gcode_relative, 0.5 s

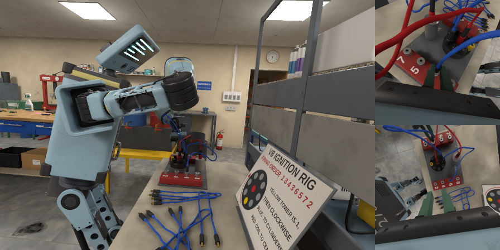R 358 -94 371, 9 24 -97, 94 -35 0, 22. L 466 164 100, 10 -71 -70, -99 -12 -2, 13. Base. Camera 169 -977 455, 27 95 -16, 96 -27 5

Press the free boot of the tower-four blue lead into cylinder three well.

T2 G91 G1 X-0.1 Y-0.8 Z-20.7 A0.0 B0.0 C0.0 S0.3
